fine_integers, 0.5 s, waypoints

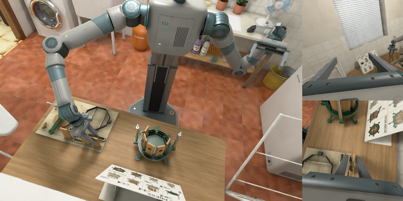R 594 -374 131, 8 37 -92, 98 -20 0, 34. L 322 432 606, 87 -48 -7, -49 -86 -16, 128. Base. Camera 1039 -125 1148, -60 4 -80, -7 99 11
59425,-37422,13085,-22136,-18161,-4395,3401,32159,43171,60561,20230,-7032,19644,12800,0,0,0

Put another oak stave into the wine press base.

59376,-37434,14667,-22135,-18162,-4396,1,32165,43168,60560,20221,-7032,19661,12800,0,4,2
